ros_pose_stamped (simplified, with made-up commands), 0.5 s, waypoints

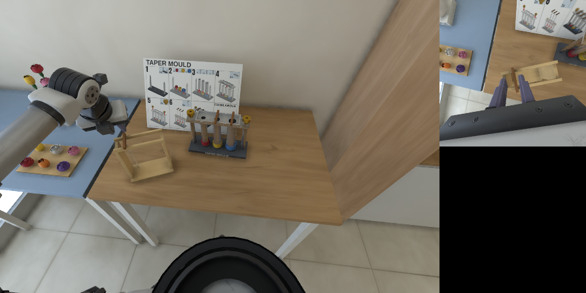R 647 359 1028, 39 16 -91, 40 -92 1, 25. Base. Head 6 50. Camera 246 8 1463, 64 7 -77, 10 -99 0
pose: {position: {x: 0.6475, y: 0.3587, z: 1.0276}, orientation: {x: -0.955, y: -0.199, z: -0.214, w: 0.038}}
gripper: {position: 0.0248}
base: {forward: 0.0000, left: 0.0000, turn_left: 0.000}
head: {pan: 0.102, tilt: 0.872}

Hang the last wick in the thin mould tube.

pose: {position: {x: 0.6475, y: 0.3587, z: 0.9776}, orientation: {x: -0.956, y: -0.197, z: -0.216, w: 0.038}}
base: {forward: -0.0001, left: 0.0003, turn_left: 0.000}
head: {pan: 0.098, tilt: 0.871}
